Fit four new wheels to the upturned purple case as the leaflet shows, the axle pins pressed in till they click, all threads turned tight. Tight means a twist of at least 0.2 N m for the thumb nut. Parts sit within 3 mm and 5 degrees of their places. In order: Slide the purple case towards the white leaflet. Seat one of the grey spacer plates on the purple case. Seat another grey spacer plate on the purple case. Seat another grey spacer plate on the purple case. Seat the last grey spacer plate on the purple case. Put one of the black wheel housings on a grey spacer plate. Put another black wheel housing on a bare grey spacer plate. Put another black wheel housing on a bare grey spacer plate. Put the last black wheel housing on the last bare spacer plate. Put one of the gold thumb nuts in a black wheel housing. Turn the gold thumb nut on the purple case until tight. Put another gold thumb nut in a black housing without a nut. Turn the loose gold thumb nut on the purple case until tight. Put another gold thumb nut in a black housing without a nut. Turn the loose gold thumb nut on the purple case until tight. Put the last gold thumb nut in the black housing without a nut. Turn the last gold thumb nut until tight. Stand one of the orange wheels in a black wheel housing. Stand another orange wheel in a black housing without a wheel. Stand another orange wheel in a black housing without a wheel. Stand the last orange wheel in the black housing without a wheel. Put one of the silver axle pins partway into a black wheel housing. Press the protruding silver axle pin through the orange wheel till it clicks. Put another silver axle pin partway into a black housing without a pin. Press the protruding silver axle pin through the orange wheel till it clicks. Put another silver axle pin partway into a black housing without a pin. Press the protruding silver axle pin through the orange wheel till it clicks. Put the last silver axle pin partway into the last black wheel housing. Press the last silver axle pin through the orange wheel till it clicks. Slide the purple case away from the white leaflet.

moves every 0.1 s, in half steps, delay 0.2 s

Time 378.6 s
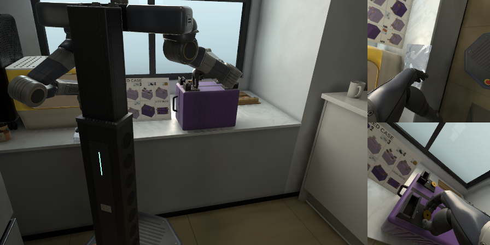C524 R524605627500600501505499600019t514530624i524563624m506564625r490541561l479540555e553564528 L380642539462586466476456414096t515512623i521394624m504394625r487393622l472396602e367568463

R497500500500576500500t504521493i498490497m500490496r500501497l500500498e471498536
R497498500500574500500r500501497l500501498
R499500501500574500500l500501498
R499500501500576500500
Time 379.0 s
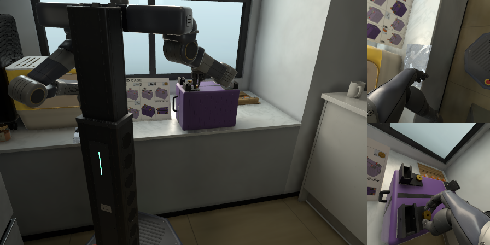C524 R524605627501600501551499586019t514530624i524563625m506564625r490541558l479540553e547564534 L380642539462586466476456414096t515512623i521394624m504394625r487393622l472396602e367568463

R499498501500576500500t505521493i498491498r499501499l500501499e444484555
R499500501500574500500
R499500501500574500500
R499500501499576501500t506520494i499492498m499491497r500501499
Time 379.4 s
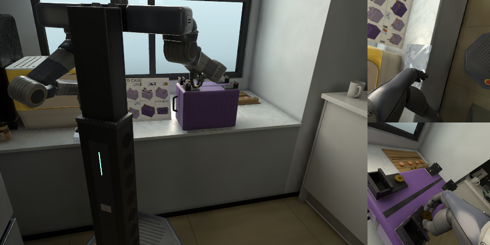C524 R524605627501600501589499545019t513530624i524562625m506564625r490542557l478542551e536562545 L380642539462586466476456414096t515512623i521394624m504394625r487393622l472396602e367568463

R499500501499572501500t506518495i499493498m499492497
R499500501499556499500t506517495i499494498
R499500501499538499500t506515496m500493498
R500500500500520500500t506514496i499495498
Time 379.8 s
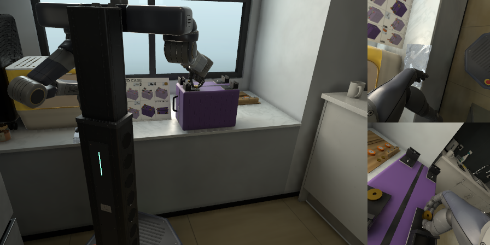C524 R524605628502600500600498497019t513530624i524563625m505564625r490543556l478542551e521557554 L380642539462586466476456414096t515512623i521394624m504394625r487393622l472396602e367568463

R500500500500508503500
Rt505513496
Rt505514496i499494498m500493497
Rt504511497i499495499m500494498
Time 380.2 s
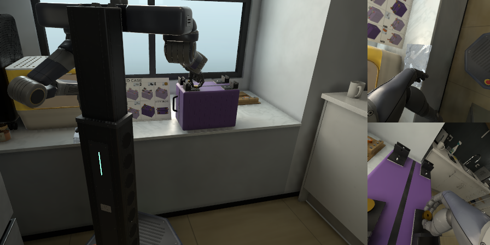C524 R524605628501600500599499487019t514530624i524563625m506564625r490543556l478542551e518555556 L380642539462586466476456414096t515512623i521394624m504394625r487393622l472396602e367568463

R499498501500498500500t501504499i500498499m500498499
R499496501500496500500t500499500i500501500m500501500
R501492501500490503500t500498500i500502500m500502500
R503490500500482503500t501497500i500504500m500503500e528500491
R501492499500460500500i500503500e548512479
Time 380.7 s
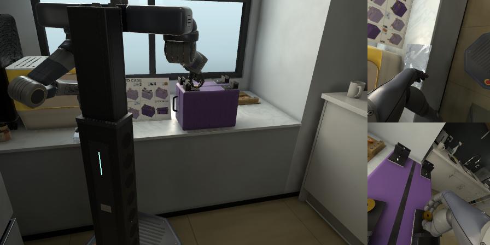C524 R524604628502600500599498490023t514527624i524564625m505566626r490543556l478542551e519555556 L380642539462586466476456414096t515512623i521394624m504394625r487393622l472396602e367568463

R500494494500436500500m500502500e569526463
R500498492499422501500i500501500r500498503l500500502
R500500494499414501500m501501500r500498506l501498505
R499502496500410503500t500499500e575522439
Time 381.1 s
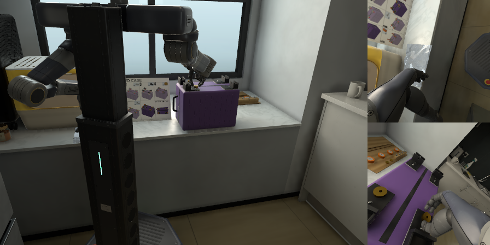C524 R524603628502600500595498532027t514526624i524567625m505568625r490542557l478542551e532560548 L380642539462586466476456414096t515512623i521394624m504394625r487393622l472396602e367567463

R499504496501410501500r500500504
R499504496501410501500r500500502l500500502
R497502497500410500500i500501500r500500502l500500502e550506445
R499502496500412500500r500500502
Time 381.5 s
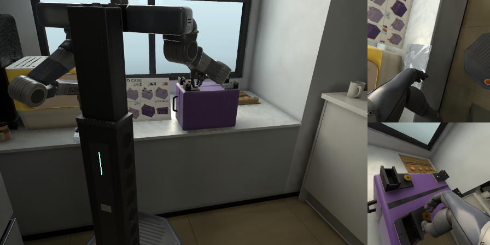C524 R524604627501600501553499585029t514525624i524568625m506569625r490541563l479540556e546564535 L380642539462586466476456414096t515512623i521394624m504394625r487393622l472396602e367568463

R500500497500414503500r500500502l500500502
R501498499500420503500r500500502
R503496500501426501500e513488493
R503498500501428501500l500499501
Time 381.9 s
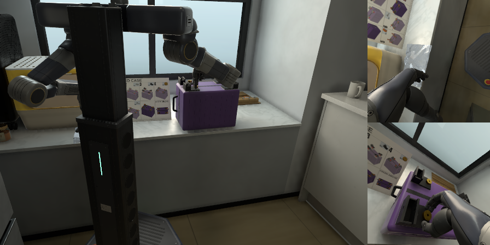C524 R524604627501600501492499600029t514525624i524569625m506569625r490541565l478540559e553564528 L380642539462586466476456414096t515512623i521394624m504394625r487393622l472396602e367568463

R503498500501432501500
R499498499500446503500
R499498499500462500500l501500500
R501498499500480500500
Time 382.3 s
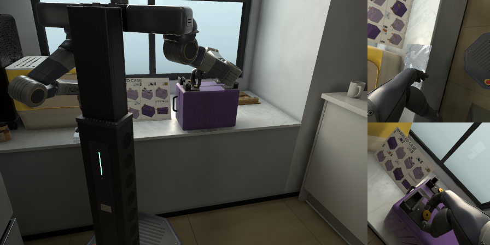C524 R524604627499600501446499584029t514525624i524569625m506569625r490541566l478539560e553562530 L380642539462586466476456414096t515512623i521394624m504394625r487393622l472396602e367568463

hold
hold
hold
Rt501504501i500497501m500495500
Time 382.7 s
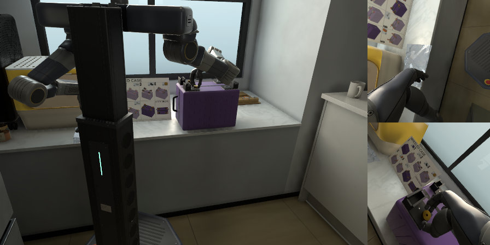C524 R525604627499600501439499579029t514525624i524569625m506569625r490541566l479539560e552561531 L380642539462586466476456414096t515512623i521394624m504394625r487393622l472396602e367568463

R499500499500504500500
R499500499500512500500t500504500i500496500m500495500
R499502496500522500500t500504499m500498499
R500502497501538499500t501510497i499495498m500495498r500500498l500500498e514502483
R499500499500552500500t502516496i499493498m500493497r500500497
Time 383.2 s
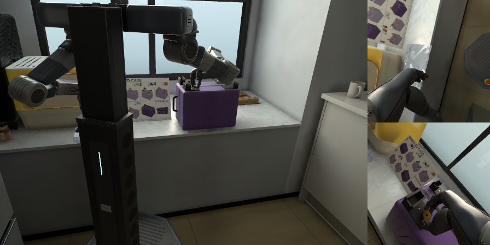C524 R524604627499600501444499583023t515528625i524566626m506565626r490541566l479539560e552562530 L380642539462586466476456414096t515512623i521394624m504394625r487393622l472396602e367568463

R497500497500560500500t503516495i499493498m499492497l501500497
R496500499500562500500t503517495i499492498m499491497r500500497
R497500500500566500500t504518494i498491497m499490496r500500497l501501497
R496500501500570500500t504520493i498490497m500490496
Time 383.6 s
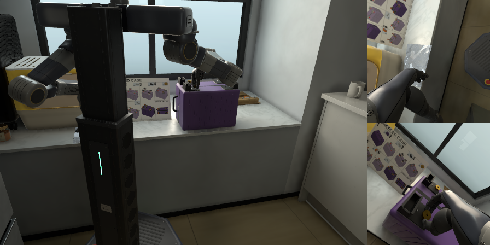C524 R524605627500600501480499598020t514530624i524565625m506564625r490540563l479539557e554563527 L380642538462586466476456414096t515512623i521394624m504394625r487393622l472396602e367568463

R494500500500574500500t504521493r500500497l500500498e479498527
R494498500500574500500i499490497l500500498
R496498501499574499500r500501497l500500498
R496500501499576499500
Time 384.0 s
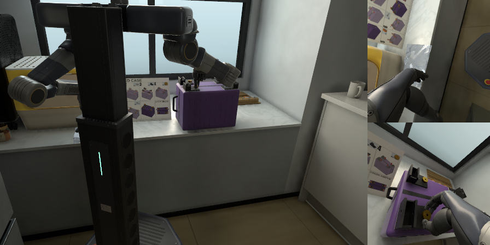C524 R524605627500600501533499595019t514530624i524564625m506563625r490540560l479540554e550563532 L380642538462586466476456414096t515512623i521394624m504394625r487393622l472396602e367568463

R496500501500576500500l500501498e449490553
R497498503500574500500t505520494i498492498m500492497r499501498
R497498503499574499500
R497500503499576499500t506519494m500492497r500501499l500501499
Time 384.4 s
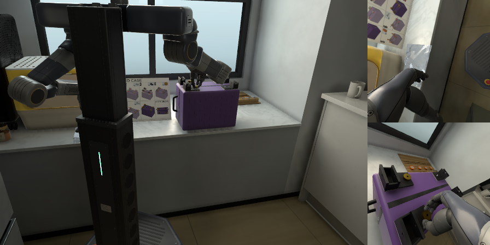C524 R524605627500600501582499557019t513529624i524563625m506563625r490541557l479541551e540562542 L380642538462586466476456414096t515512623i521394624m504394625r487393622l472396602e367568463

R497500503500576500500t506517495i499494498m500492497r500501499
R499500501500570500500t506516495i499495498m500493497e427468547
R499500501500556500500t506515496i499496499
R499498501500540500500
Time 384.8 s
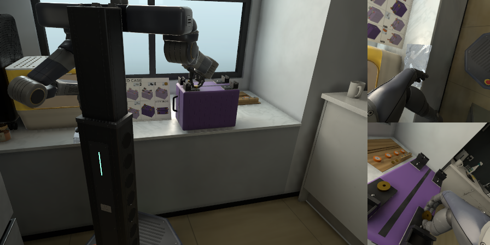C524 R524605628501600500600499506019t513529624i523563625m506564625r490543556l478542551e525557553 L380642538462586466476456414096t515512623i521394624m504394625r487393622l472396602e367568463

R499498501500520500500t506517495i499494499m500491497
R499500501499506501500t506518495i499494498
Rt506517495
Rt505516495
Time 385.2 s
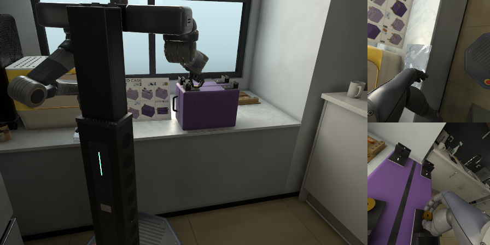C524 R524605628502600500599498488019t514530624i523563625m506564625r490543555l478542551e518554556 L380642539462586466476456414096t515512623i521394624m504394625r487393622l472396602e367568463

Rt504512497i500496499m500493498
R500498500t501504499i500499500m500498499
R500494500501498501500t500499500i500501500m500501500
R501492501501492501500t500498500i500502500m500502500
R501490501499482501500t501497500i500503500m500503500
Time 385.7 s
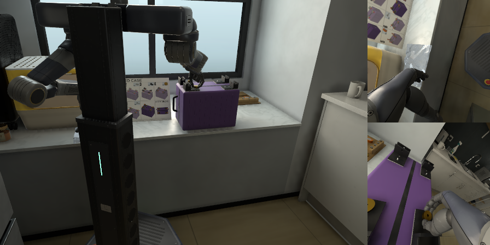C524 R524604628501600500599498488021t513529624i524564625m506565626r490543555l478542551e519554556 L380642539462586466476456414096t515512623i521394624m504394625r487393622l472396602e367568463

R501492496499460501500
R501494493500436500500i500502500r500500501l500500501
R501498493500422500500i500502500r500499503l500499504e580526452
R500500494500414500500r500497505l501497504
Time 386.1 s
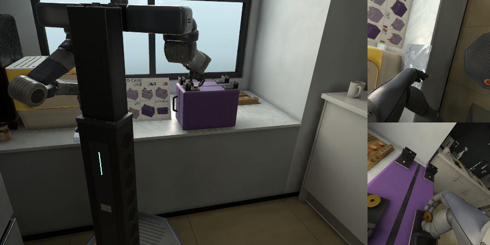C524 R524603628501600500600499510027t514526624i523567625m506568626r490543555l478542551e528558551 L380642539462586466476456414096t515512623i521394624m504394625r487393622l472396602e367567463

R499502496499410501500r500498506l501498505
R496504496499410501500l501499504e567516439
R497504497501410501500t501499500r500501503
R499504496501410501500r500500502e551506444
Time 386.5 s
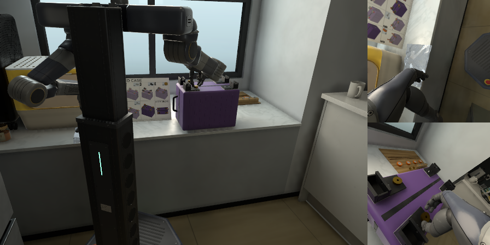C524 R524603628501600500573499568028t514525624i523568625m506569626r490540562l479539556e544562539 L380642539462586466476456414096t515512623i521394624m504394625r487393622l472396602e367568463

R501502496501412501500r500500502l500500502
R503498497501414501500r500500502
R501498499501420501500
R500496500501426501500r500500501
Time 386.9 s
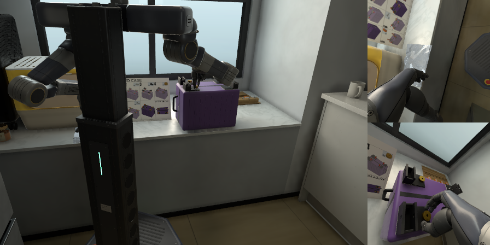C524 R524604627501600501515499599029t515524624i523568625m506569626r490540564l479539559e553563528 L380642539462586466476456414096t515512623i521394624m504394625r487393622l472396602e367567463

R501498501499428501500
R503498500499430501500
R500498497501444501500
R499496499503462500500e493490516
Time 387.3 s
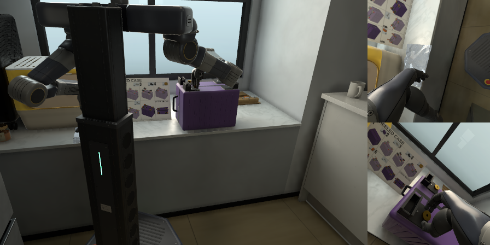C524 R524604627500600500460500592029t515524624i523568625m506569626r490540566l479539559e553561529 L380642539462586466476456414096t515512623i521394624m504394625r487393622l472396602e367568463

R499498499500482500500
R500498497500494500500
hold
hold
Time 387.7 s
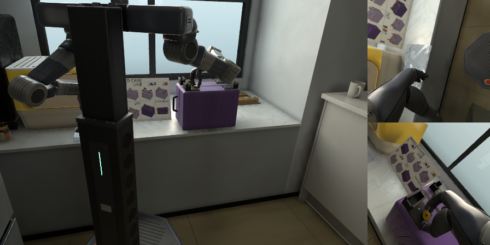C524 R524604627499600501439499579029t515524624i523568625m506569626r490540566l479539559e552560531 L380642539462586466476456414096t515512623i521394624m504394625r487393622l472396602e367567463

R499500499500502500500t500504500i500497500m500495500
R499502499500504500500t500505500i500496500
R499504499500512500500i500496500
R500502497500524500500t500503499i500499500m500498499
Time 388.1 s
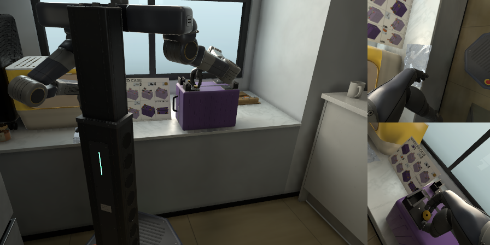C524 R524604627499600501440499580024t515527624i524566625m506565626r490540566l479539559e552560531 L380642539462586466476456414096t515512623i521394624m504394625r487393622l472396602e367567463

R500502497500538500500t501511497i499496499m500494497r500500498l500500498
R499502499500550500500t502519494i499492498m500490496r500500497l501500497
R499500499500558500500t503521493i499491497m499489495e510498490
R499500499500564500500t503521493i499490497m499489496r500500497l501501497
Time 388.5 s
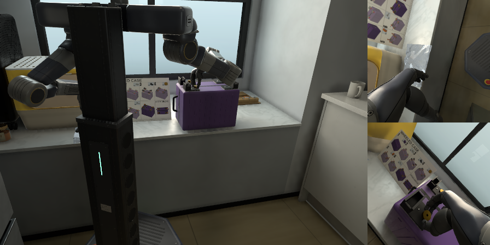C524 R524605627499600501458499591021t515529624i523565625m506564625r490540565l478539558e554562528 L380642539462586466476456414096t515512623i521394624m504394625r487393622l472396602e367568463

R497500500500568500500m499489496r500500497
R497500500500570500500l500500498
R497500500500572500500r500500497l500500498
R497500500500574500500e471498536
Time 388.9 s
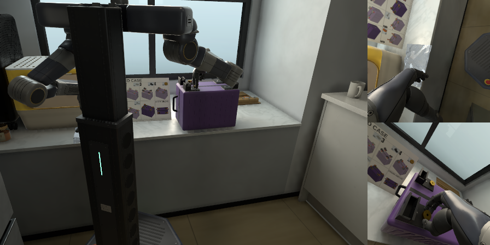C524 R524605627500600501505499600019t514530624i524563625m506563625r490540561l479540555e553562529 L380642538462586466476456414096t515512623i521394624m504394625r487393622l472396602e367568463

R497500500500576500500i498492497r500501497l500501498
R497500503499576499500t504520494l500501498
R497500503499576499500e447488555
R499500501500576500500t505519494i499493498m500491497r499501499l500501499
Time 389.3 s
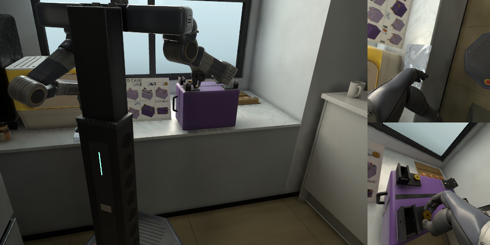C524 R524605627500600501557499582019t514530624i524563625m506563625r490541558l479540552e546562537 L380642538462586466476456414096t515512623i521394624m504394625r487393622l472396602e367568463

R499500501500574500500
R499500501500574500500r500501499
R499500501500574500500r500502499
R499500501499572501500t505518495i499494499m500492497e425466550
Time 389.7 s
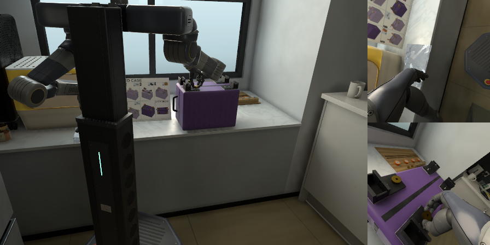C524 R524605627501600501592499539019t514529624i523563624m506563625r490542556l478542551e533560548 L380642538462586466476456414096t515512623i521394624m504394625r487393622l472396602e367568463

R499500501499558501500
R499500501500540500500t505517495i499494498
R499500501500520500500t505515496i499495498m500492497
Rt505514496m500493497
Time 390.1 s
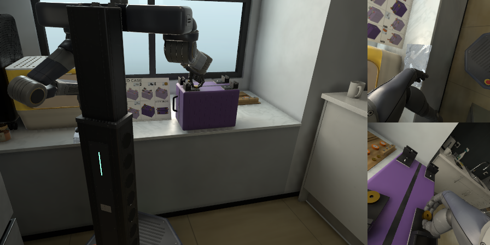C524 R524605627502600500599498490019t514529624i523563625m506563625r490543556l478542551e520554555 L380642539462586466476456414096t515512623i521394624m504394625r487393622l472396602e367568463

hold
Rt506515496m500492497
Rt504512497i500496499m500494498
R499498501t501504499i500498499m500498499
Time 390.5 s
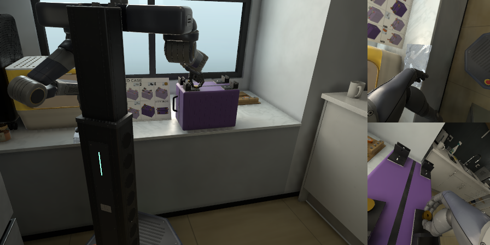C524 R524605628502600500599498487019t514529624i523563625m505564625r490543556l478542551e519554556 L380642538462586466476456414096t515512623i521394624m504394625r487393622l472396602e367568463

R500496503500498503500t500499500i500501500m500501500
R501492501500492503500t500498500i500502500m500502500
R503490500499482501500t501497500i500504500m500503500
R500492497499458501500i500502500
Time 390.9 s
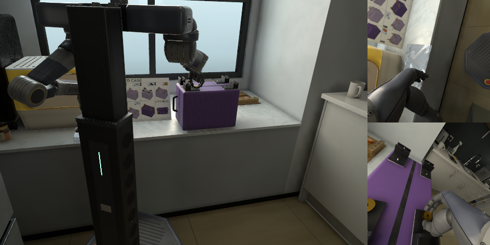C524 R524604628501600500599499490023t513527624i523564625m505566626r490543556l478542551e520554556 L380642539462586466476456414096t515512623i521394624m504394625r487393622l472396602e367568463

R500494494500436500500
R501498493500422500500i500501500m500502500r500498504l501498502e581526450
R500500494500414500500r500499503l501497503
R499504496500410503500m501501500r500498507l500498505
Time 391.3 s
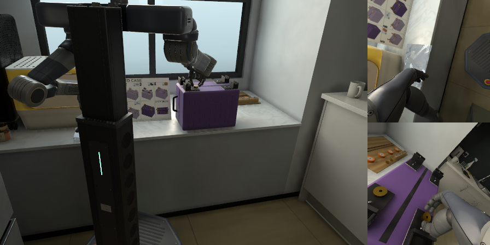C524 R525603628502600500592498540028t514525624i523567625m505569626r490542558l479540552e533558548 L380642539462586466476456414096t515512623i521394624m504394625r487393622l472396602e367567463

R499504496500410503500e568516438
R497504494500410500500t501500501r500499503l500500503
R499502496500410500500i500501501r500500502e551504447
R500502497501412501500t501500500r500500502l501500502
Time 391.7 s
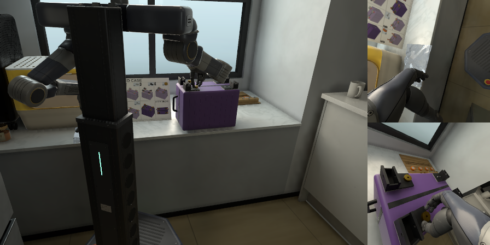C524 R524604627501600500553499585028t514525624i523568625m506569626r490541563l478539557e548562535 L380642539462586466476456414096t515512623i521394624m504394625r487393622l472396602e367567463

R501498499500416503500
R501498499500420503500r500500502l501500502
R501496499501424501500l500500501
R500498500501428501500e501490504
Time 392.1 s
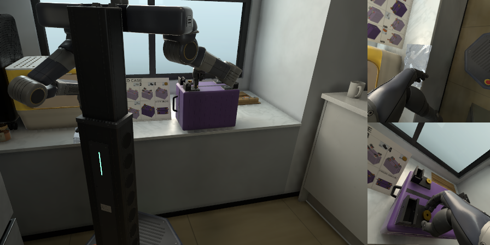C524 R524604627501600500492500600029t515525624i523569626m506569626r490541565l479539559e554562528 L380642539462586466476456414096t515512623i521394624m504394625r487393622l472396602e367568463

R501498501501432501500
R501496501501446501500
R499498499500462500500
R500498497500480500500
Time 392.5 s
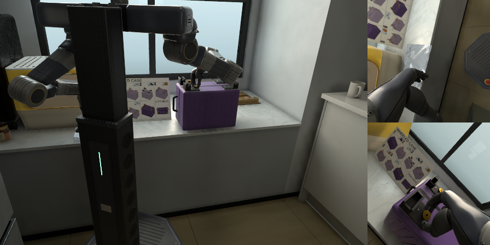C524 R524604627500600501446499584029t515525624i523569626m506569626r490541566l478539559e553560530 L380642539462586466476456414096t515512623i521394624m504394625r487393622l472396602e367568463

hold
hold
hold
R500500497t500504501i500494500m500494500
R499502499500504500500t500504501
